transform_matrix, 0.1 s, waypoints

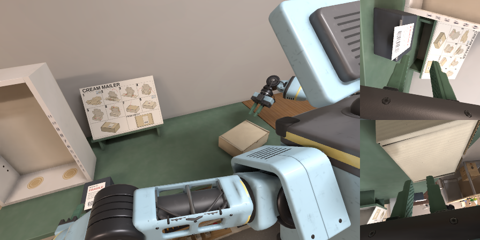R 562 -156 158, -18 69 -70, -97 -25 1, 22. L 344 765 151, 96 -11 -27, 27 -4 96, 34. Base. Camera -96 500 753, 78 -25 -58, -36 -93 -8
right matrix: 0.170 -0.969 -0.181 0.562 -0.683 -0.248 0.687 -0.156 -0.710 0.006 -0.704 0.158; gripper: 0.022
left matrix: 0.115 0.271 0.956 0.344 0.993 -0.038 -0.109 0.765 0.007 0.962 -0.274 0.151; gripper: 0.034
base: 0.000 0.000 0.000

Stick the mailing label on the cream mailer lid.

right matrix: 0.171 -0.969 -0.181 0.562 -0.683 -0.249 0.687 -0.156 -0.710 0.007 -0.704 0.159
left matrix: 0.115 0.271 0.956 0.341 0.993 -0.038 -0.109 0.752 0.007 0.962 -0.274 0.152
